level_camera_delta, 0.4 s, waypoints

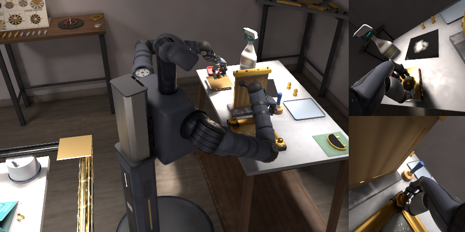R 425 1084 1443, 0 100 0, 80 0 59, 18, tips 13 30 124, 21 64 125, 4 62 124, -12 59 121, -28 61 109. L 229 1036 1742, 0 100 0, -83 0 -56, 40, tips 15 -20 124, 21 -74 125, 4 -75 125, -12 -69 122, -28 -71 109. Base. Camera 1887, -1 60 80, 100 2 0

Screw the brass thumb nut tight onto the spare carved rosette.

R500499501499462501506t501497500i500503500m500503500r500504500l500504500 L500500500500500500485t501486497i500509498m500505499r500499500l500500500 B500500500
